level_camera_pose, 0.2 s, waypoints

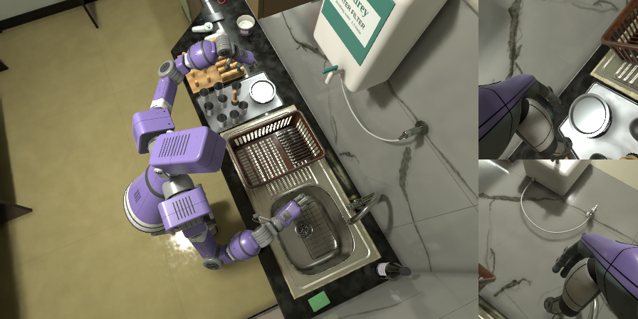R 231 1195 260, 65 60 47, 46 -80 39, 40, tips 15 19 124, 24 74 125, 6 75 125, -10 40 66. L 4 1186 924, -6 99 14, -99 -4 -16, 39, tips 15 -20 124, 24 -74 125, 6 -74 125, -10 -40 66. Base. Camera 2293, -2 94 35, 100 2 0
R558799315565560547546420539040t500500500i500500500m500500500r500500500 L501796481494599514401496484039t500500500i500500500m500500500r500500500 B500500500

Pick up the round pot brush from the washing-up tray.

Ri500501500 L502800482495599508400495500040
